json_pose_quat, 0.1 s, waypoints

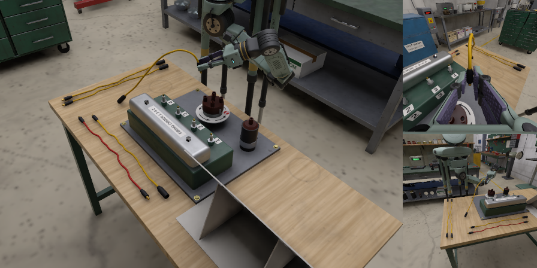R 572 125 226, 35 -83 -44, -92 -38 -1, 14. Base. Camera 1499 670 864, -64 -38 -67, -52 86 1
{"arm": {"position": [0.572, 0.125, 0.226], "rotation": [0.292, 0.704, -0.473, 0.442], "gripper": 0.014}, "base": [0.000, 0.000, 0.000]}

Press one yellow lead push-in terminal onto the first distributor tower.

{"arm": {"position": [0.573, 0.219, 0.216], "rotation": [0.309, 0.682, -0.405, 0.524], "gripper": 0.000}, "base": [0.000, -0.001, 0.000]}
